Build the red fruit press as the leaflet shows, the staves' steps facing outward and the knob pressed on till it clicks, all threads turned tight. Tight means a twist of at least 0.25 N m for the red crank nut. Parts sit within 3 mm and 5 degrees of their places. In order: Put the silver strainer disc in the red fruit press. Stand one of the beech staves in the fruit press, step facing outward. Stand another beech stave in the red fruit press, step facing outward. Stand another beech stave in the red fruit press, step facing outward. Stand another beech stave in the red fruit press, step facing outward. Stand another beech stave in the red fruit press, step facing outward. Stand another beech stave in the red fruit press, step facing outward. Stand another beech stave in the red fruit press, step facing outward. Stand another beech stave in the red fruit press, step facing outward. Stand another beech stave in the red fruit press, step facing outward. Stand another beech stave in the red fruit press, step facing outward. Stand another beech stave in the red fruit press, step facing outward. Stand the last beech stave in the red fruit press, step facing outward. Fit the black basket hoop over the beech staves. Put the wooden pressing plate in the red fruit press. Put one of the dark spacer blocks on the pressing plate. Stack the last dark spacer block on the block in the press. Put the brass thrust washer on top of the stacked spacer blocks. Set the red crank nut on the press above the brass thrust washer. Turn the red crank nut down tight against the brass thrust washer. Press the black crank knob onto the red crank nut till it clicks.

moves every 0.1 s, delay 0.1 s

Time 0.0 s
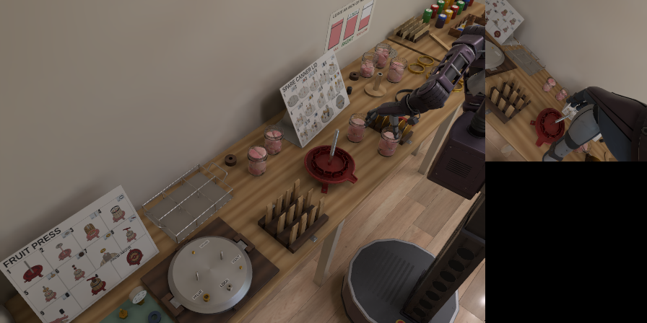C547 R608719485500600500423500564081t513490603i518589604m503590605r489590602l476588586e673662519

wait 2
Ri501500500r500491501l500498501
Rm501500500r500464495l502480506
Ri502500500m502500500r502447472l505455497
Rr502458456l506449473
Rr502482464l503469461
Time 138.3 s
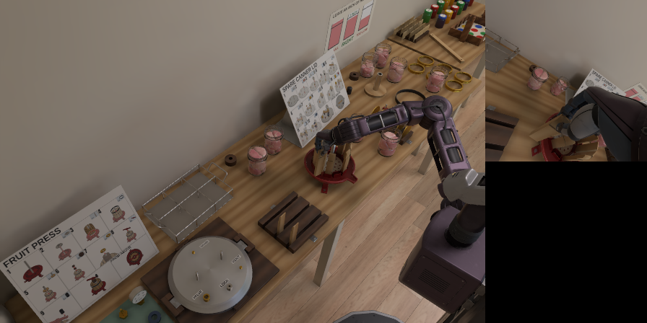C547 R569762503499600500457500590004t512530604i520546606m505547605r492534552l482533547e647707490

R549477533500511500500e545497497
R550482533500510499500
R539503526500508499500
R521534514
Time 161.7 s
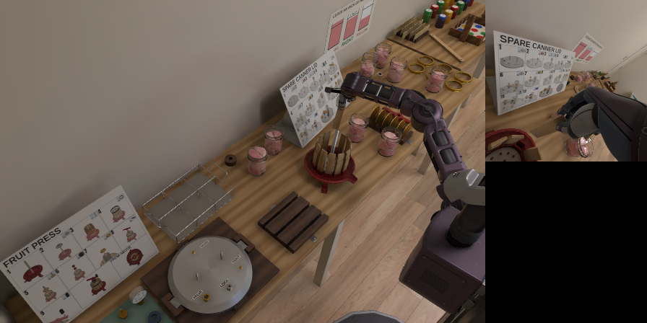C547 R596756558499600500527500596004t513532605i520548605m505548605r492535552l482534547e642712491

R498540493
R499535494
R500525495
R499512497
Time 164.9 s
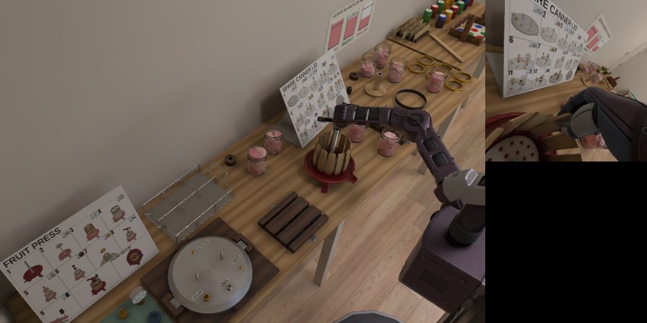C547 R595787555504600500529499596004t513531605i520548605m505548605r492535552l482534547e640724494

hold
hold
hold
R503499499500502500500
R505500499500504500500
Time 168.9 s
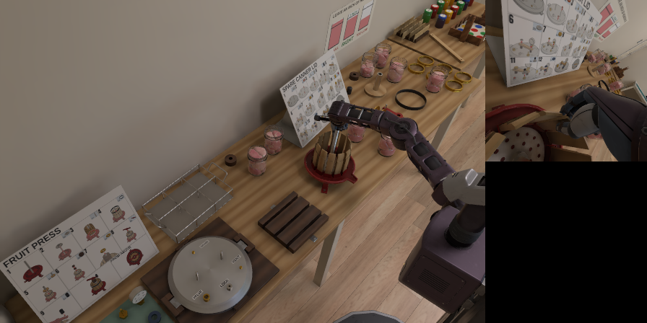C547 R595793555506598483534514593004t513531605i520547605m505547605r492535552l482534547e632731492

hold
hold
Rt500504499i500499500m500499500
Rt500501500i500501500m500500501
Rt500498500i500502500m500502500
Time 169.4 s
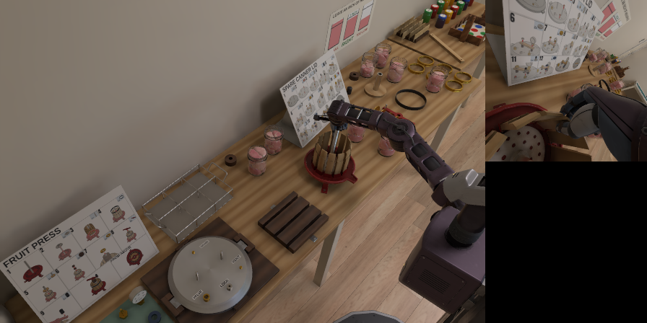C547 R595793555507598482534514593004t513530605i520547605m505547605r492535552l482534547e630732492

Rt500496500i500505500m500505500
Rt500492499i500510500m500510500r500500501l500500501
Ri500511500m500512501r500500502l500499502
Rt500496499i500508501m500511502r500499502l500499502
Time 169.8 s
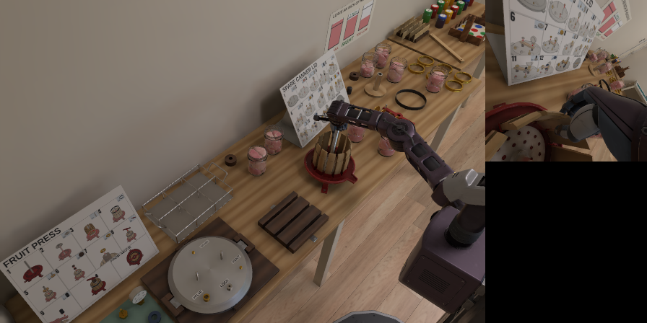C547 R595793555507598482534515593015t513524605i520554604m505551603r492535552l482534547e630732492

Rt500499500i500500501m500510503r500499502l500499502
Rt500501500m500503502
Rm500497500r500500502
R500485498m500495500
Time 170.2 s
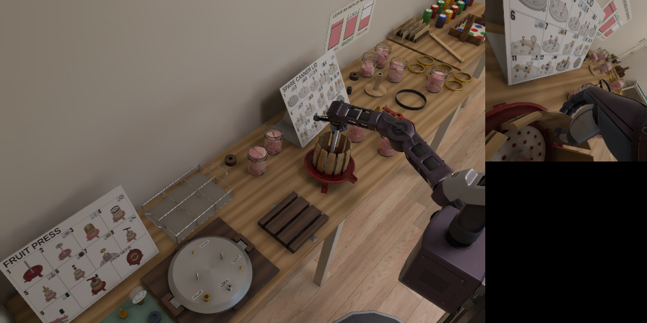C547 R595793555507598482534515593023t512522605i520557605m505560606r492534554l482533549e630732492

R500462499
R500443498
R501437498e501468496
R501450498e497473495
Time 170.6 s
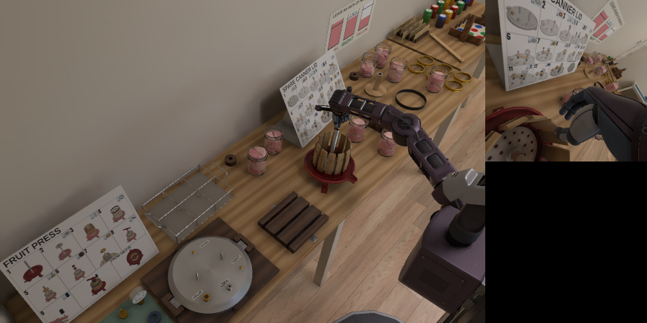C547 R595778555506598482534514593020t512523605i520556605m505556606r492534556l482533550e632726492

R500473499
hold
hold
hold
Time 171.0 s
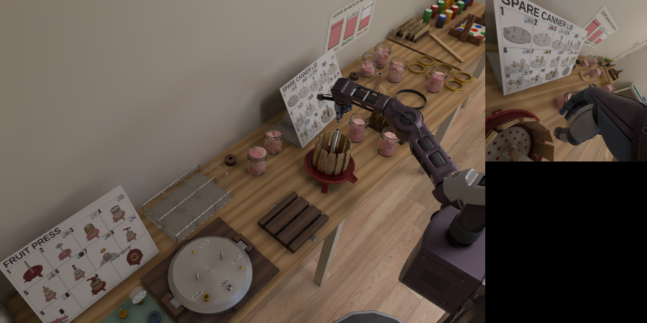C547 R595768555507598482534515593020t512523605i520556605m505556606r492534556l482533550e631719490

hold
hold
R501499498
R501499497
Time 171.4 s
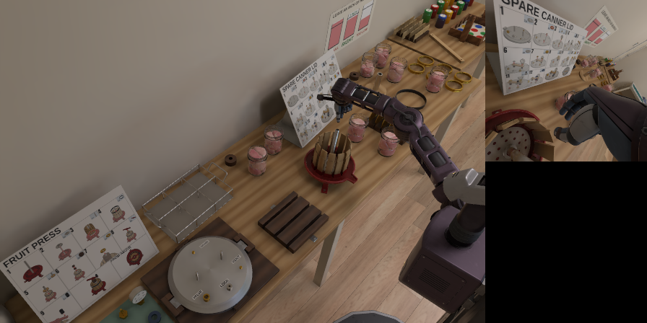C547 R595768555507598482534515593020t512523605i520556605m505556606r492534556l482533550e631719490

hold
R500499498
hold
hold
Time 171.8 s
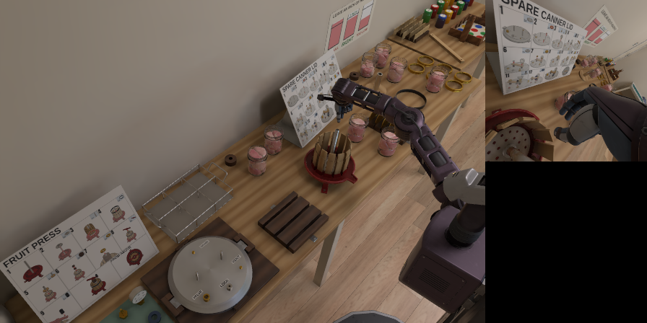C547 R595768555507598482534515593020t512523605i520556605m505556606r492534556l482533550e631719491

hold
B500496501
B501491502
B502483503
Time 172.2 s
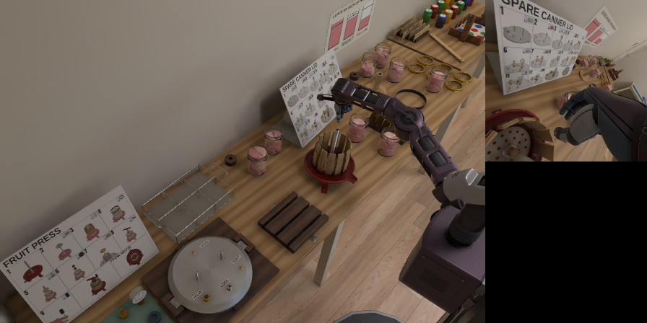C547 R595768555507598482534514593020t512523605i520556605m505556606r492534556l482533550e631719491

B503477504
B503470505
B504465506
B505459507
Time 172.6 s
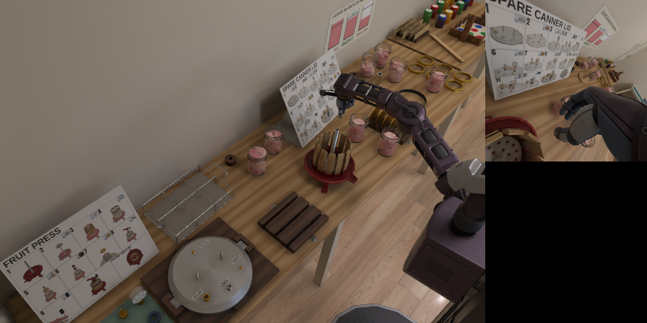C547 R598768562507598482533514593020t512523605i520556605m505556606r492534556l482533550e635719498

B506454509
B506449510
B506445510
B507441510
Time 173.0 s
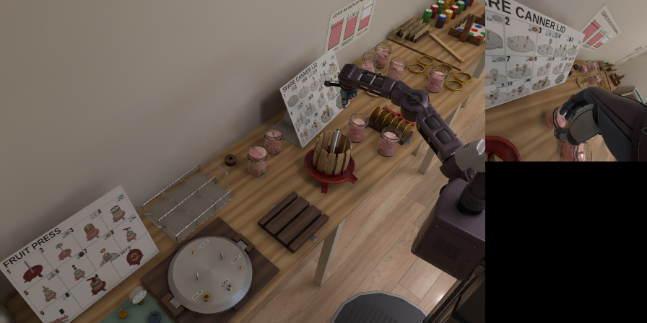C547 R604768577507598482530515594020t512523605i520556605m505556606r492534556l482533550e643719514

B507439511
B508436512
B508435512
B508433512
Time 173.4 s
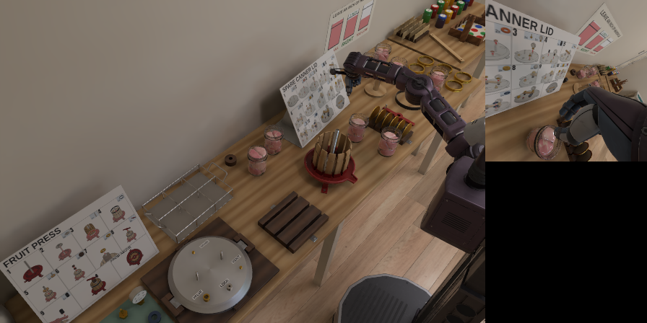C547 R613768600508598483527514595020t512523605i520556605m505556606r492534556l482533550e652719535

B507435512
B507436512
B507437512
B508438511
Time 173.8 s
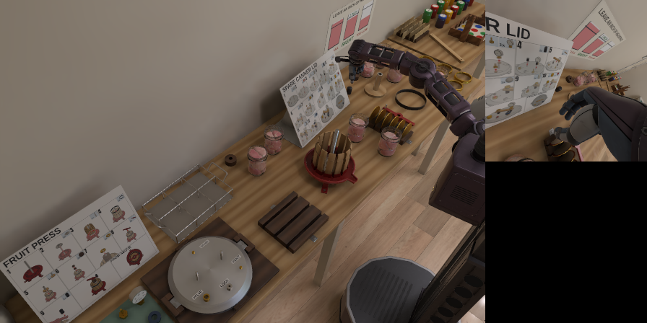C547 R621768622509598483524515596020t512523605i520556605m505556606r492534556l482533550e662719558

B507441511
B506446510
B506449509
B506454508
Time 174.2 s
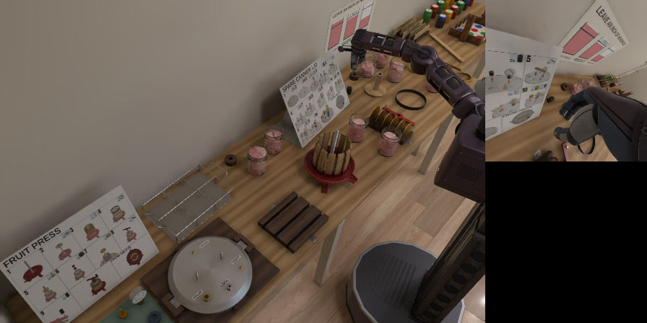C547 R626768641509598483521515597020t512523605i520556605m505556606r492534556l482533550e670719580

B505459508
B504465507
B503471505
B502477504
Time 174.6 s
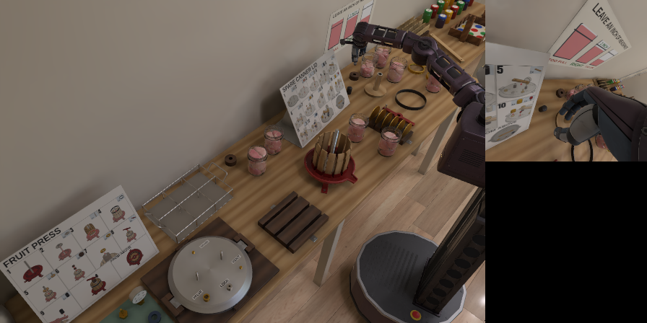C547 R630768654509598483519515597020t512523605i520556605m505556606r492534556l482533550e676719595

B502484503
B501491502
hold
hold
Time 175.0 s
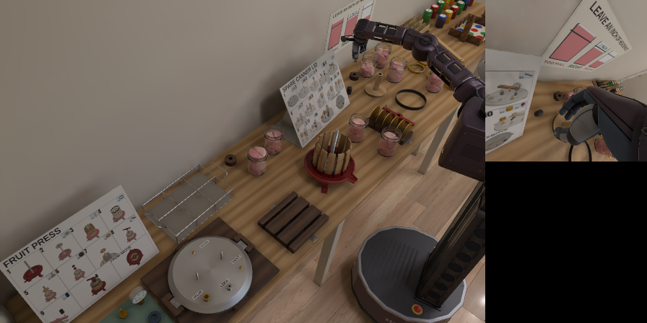C547 R631768660510598483518515597020t512523605i520556605m505556606r492534556l482533550e678718602

hold
hold
hold
hold
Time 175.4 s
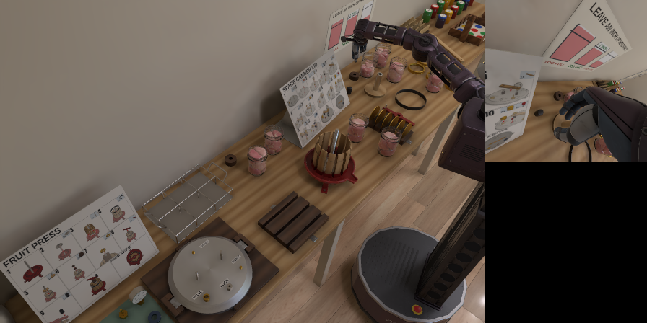C547 R631768659510598484518514597020t512523605i520556605m505556606r492534556l482533550e678719601

hold
R516510499499488500500t500502500i500498500m500498500
R531521499498476501500t500504499m500497499r499500499
R542527499497470501500t501500500i500499500m500499500r499500500
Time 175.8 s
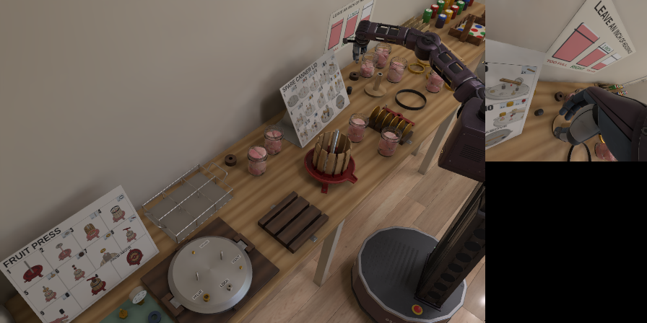C547 R633769659511598484513515598019t513523605i520556605m505555606r492534556l482533550e682718603

R541527497497470501500t500500501
R538528496497470501500t500499500
R537527497497470501500
R539527498497470501500
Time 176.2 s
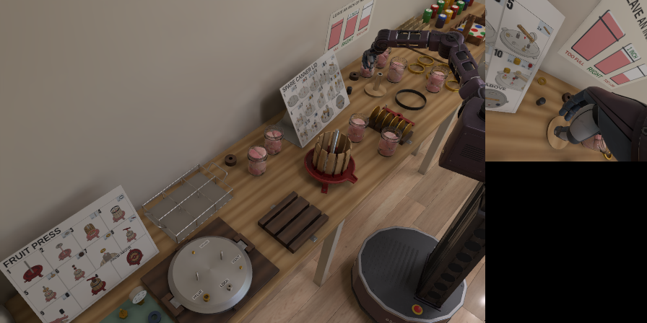C547 R651782659517598486466519592017t513524605i520554605m505554606r491534556l482533550e708722610

R540527498497470501500
R540527498497470501500
R540527498497469501500
R539527498497470501500
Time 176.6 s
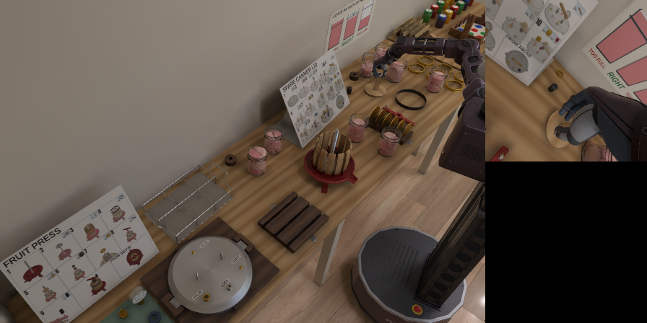C547 R667794658520597490431522569017t513524604i520554605m505554606r491534556l482533550e727729610

R539528498498470500500
R539527498498470500500
R539527498497469501500
R539527498497469501500
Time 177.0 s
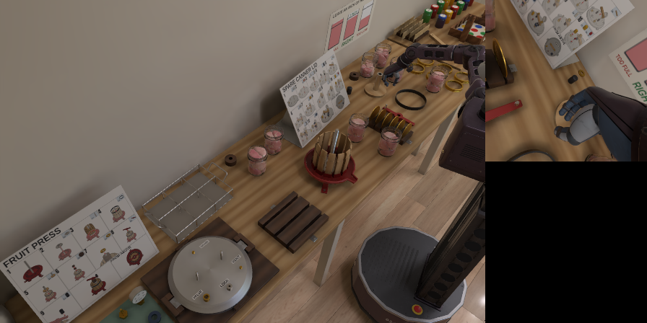C547 R684805658523597495408523533017t513524604i520554605m505554606r491534556l482533550e736735607

R536525498498471501500
R523516499499480500500
hold
hold
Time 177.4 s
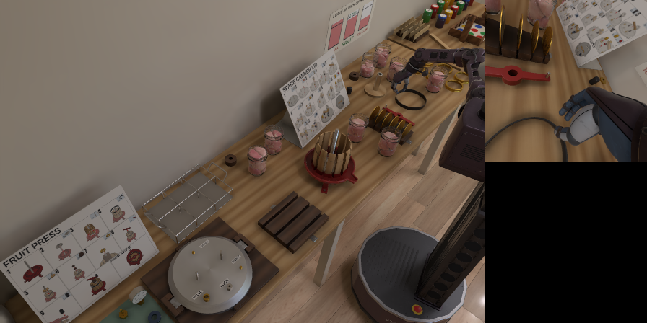C547 R696814658522597500403522501017t513524604i520554605m505554606r491534556l482533550e737738607

R500499498
hold
R500507500
R498519503
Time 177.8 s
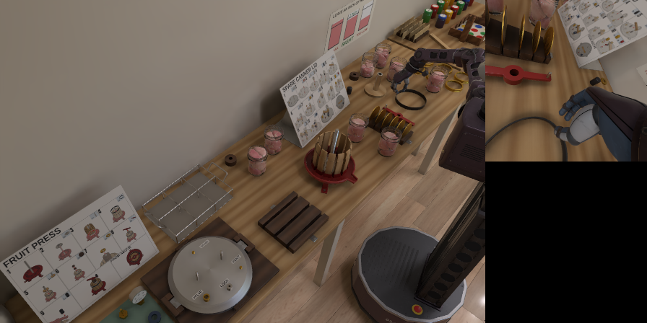C547 R696814658523597500403523501017t513524604i520554605m505554606r491534556l482533550e737738607

R498526503
R498527501
R499521499
R500516499
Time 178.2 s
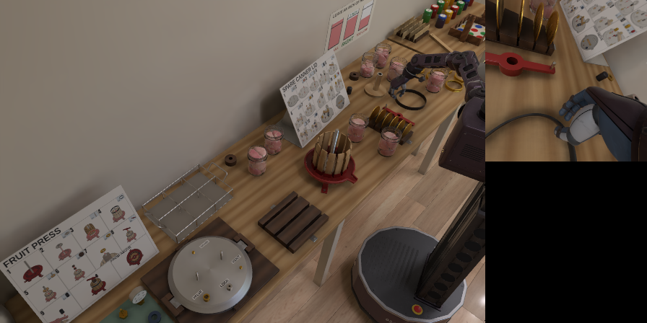C547 R695824659523597500403523501017t513524604i520554605m505554606r491534556l482533550e731742609

R500510499
hold
hold
hold
hold
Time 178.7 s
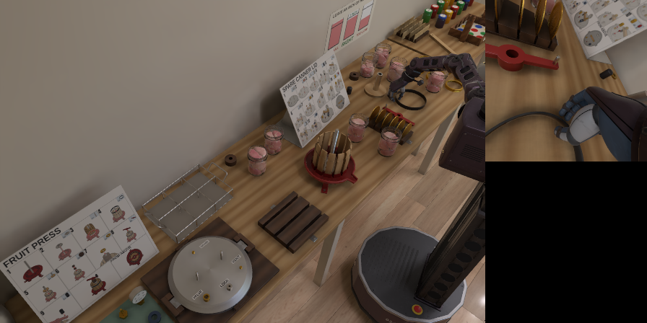C547 R695828659523597500403523501017t513524604i520554605m505554606r491534556l482533550e728745609

Rt500504500i500496500m500494499
hold
Ri500495500m500495500
Rt500503500i500495500m500496500
Rt500503500i500495500m500496500
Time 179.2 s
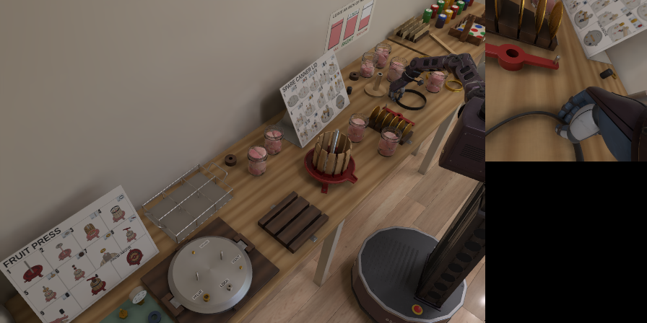C547 R695828659523597500403523501008t513528604i520549605m505548605r491534556l482533550e728745609

Rt500503500i500495500m500495500
Rt500504500i500495500m500499500
Rm500501500
Rt501509497i498495498m500495497
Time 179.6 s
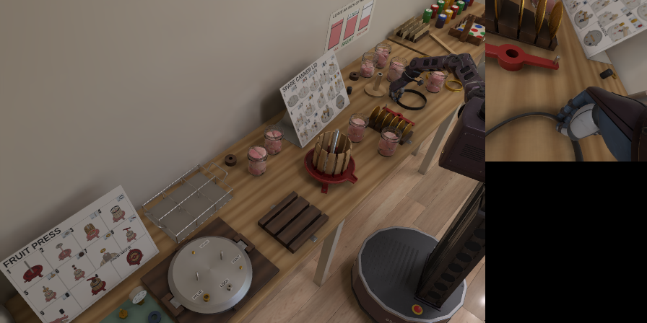C547 R695828659523597500403523501001t513531604i521544606m505545605r491534556l482533550e728745609

Rt504530484i495484492m499484491r500500498l500500499
Rt508543465i493475484m497476483l501500498
Rt510546458i492473481m497475481r500500497
R500498499i492473482m498475481l501500498
R500492499r500500498l501500498
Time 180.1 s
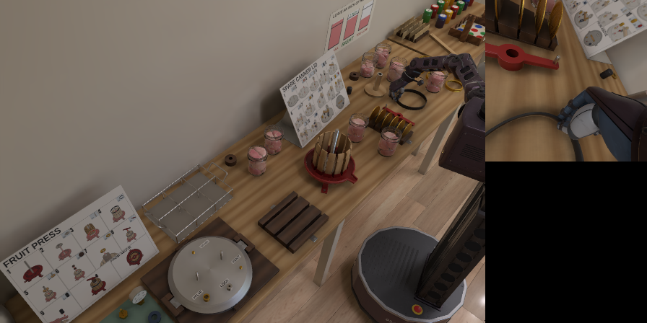C547 R695828659523597500403523501000t513534604i519542605m505543604r491534554l482533548e728745609

R499484499500500500500m497474480r500500498l500500498
R500478498r500500498l500500498
R500476498
R500483499r500500498l500501498
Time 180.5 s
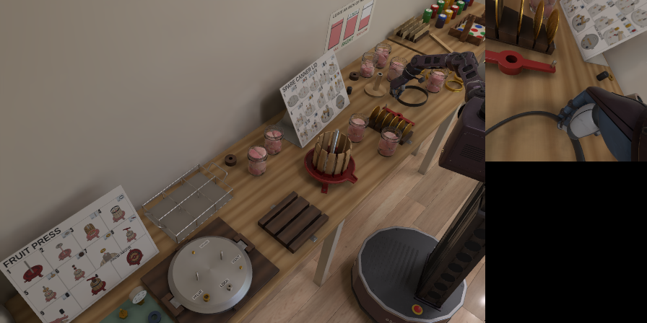C547 R695824659522598500402522501000t513534603i520543605m505543605r491533551l482533546e731743608

hold
hold
Rr500501499l500501499
hold
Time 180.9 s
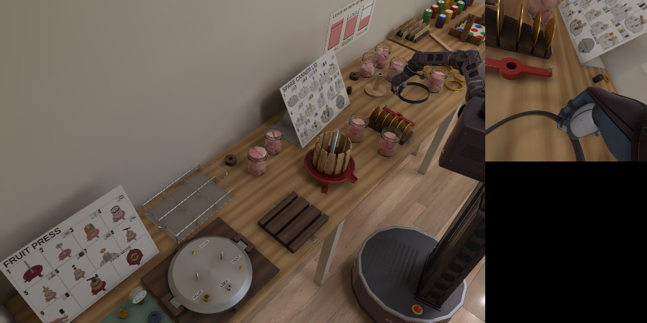C547 R695819659522598500402522501000t513534603i520543605m505543605r492533549l482534544e733741608

R500498498
R500494498
R498473497r500501499
R493451493500501500500
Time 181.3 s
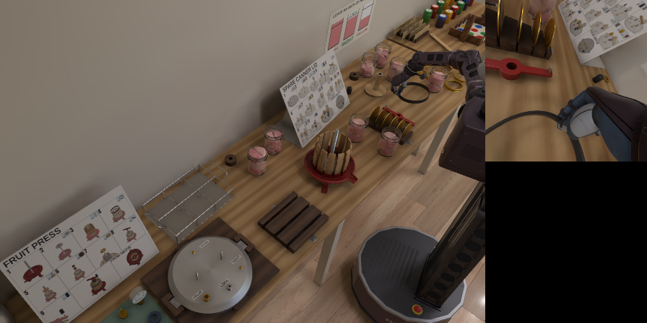C547 R695819659522598500402522501000t513534603i520543605m505543605r492534548l482535543e733740608

R481449480500503501500
R467460467501504503500
R457471458501505504500
R455476457501506504500
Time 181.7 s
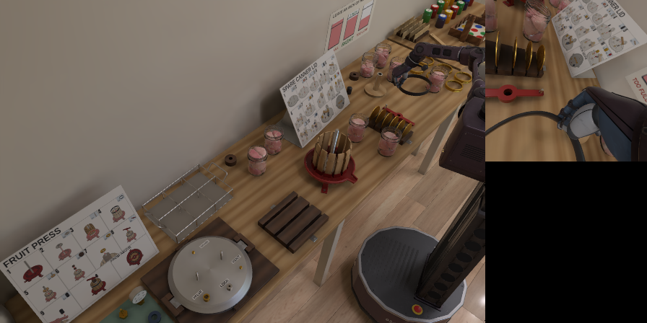C547 R688801652520598500402520504000t513534603i520542605m505543605r492535548l482535543e743736605

R455478456501506505500
R455478456501505505500
R454478455501505505500
R454478455500506505500
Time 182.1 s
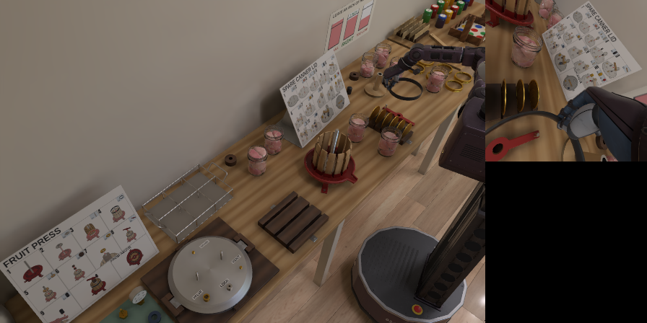C547 R669792635513599501402513512000t513534603i520543605m505543605r492535548l482535543e745735604

R455479455500506505500
R455478456501506505500e474492509
R454478455501506505500e467490509
R455479456501506504500e462490510
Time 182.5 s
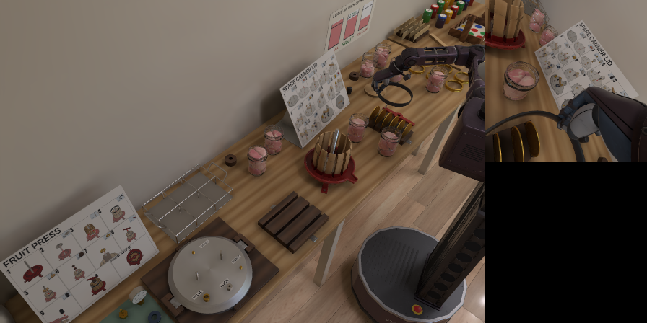C547 R653785620507600502402506519000t513534603i520542605m505543605r492535548l482535543e737733607

R455479456501506504500e456488508
R455478456500505505500
R456478456500505505500t509544460m497474479r500501499
R456478456501506505500
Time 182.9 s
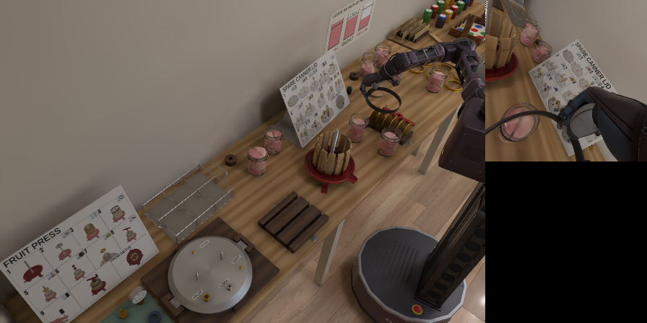C547 R631775600499600504404498528000t513534603i520542605m505543605r492535548l482535543e719728611

R456479456501506505500
R455479455501506505500e440484488
R455478455501506505500e441473481
R455478454501505505500e442464472
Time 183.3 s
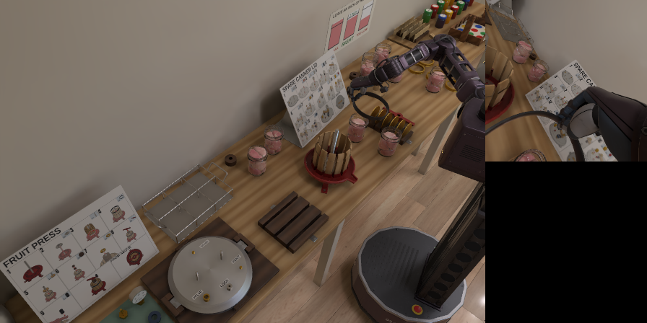C547 R613767583493600506407491535000t513534603i520542605m505543605r492536547l482535543e695723609

R456478456501505504500e447459464
R456477455501505504500e450460457
R456478455502506505500e453467453
R457482456502505505500e457476451
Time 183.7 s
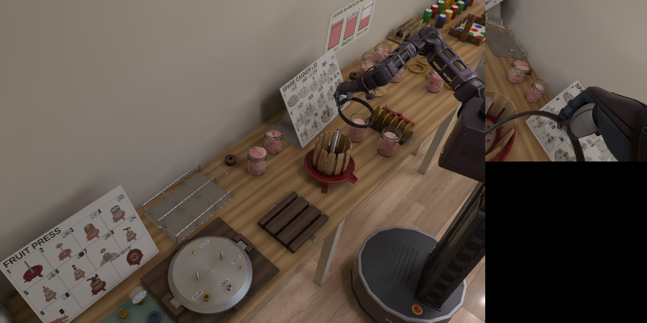C547 R596759567487599508410485541000t513534603i520542605m505543605r492536547l482535543e673707595

R464500464501504504500e464489458
R473520472500503503500e470505469
R486534485500502502500e478518485
R496536495e486520495
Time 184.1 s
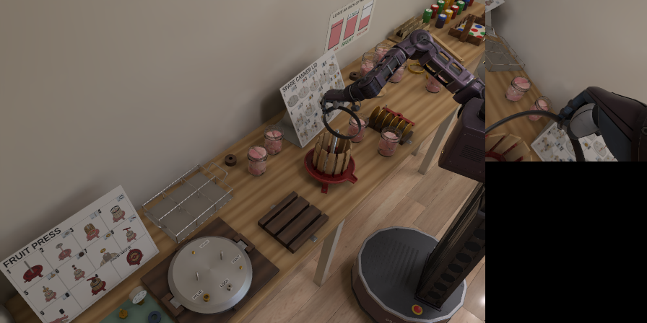C547 R578757550482598511415478547000t513534603i520542605m505543605r492536547l482535543e657702578

R501524499
R502509499
hold
hold
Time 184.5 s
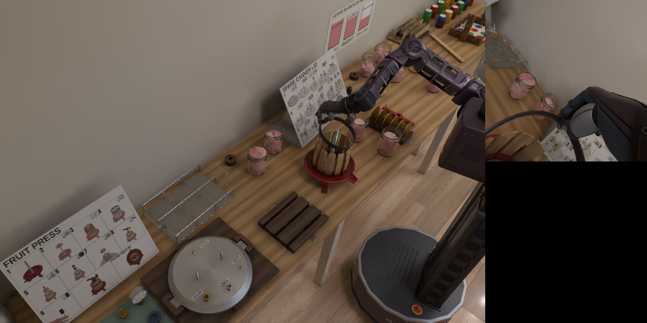C547 R577768549481597512415477548000t513534603i520542605m505543605r492536547l482535543e653707576

R501499499
R501499497
R501499493499500499500
R501499491
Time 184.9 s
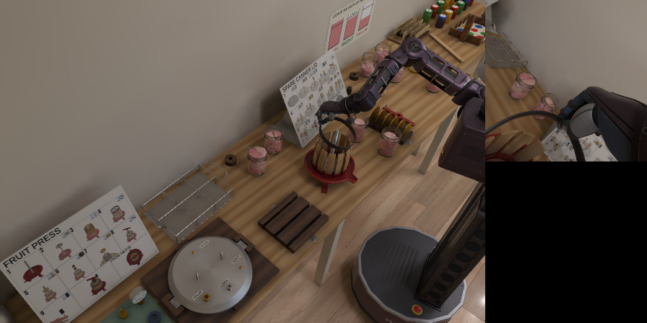C547 R577768549481597512415477548000t513534603i520542605m505543605r492536547l482535543e653707576

hold
hold
hold
hold
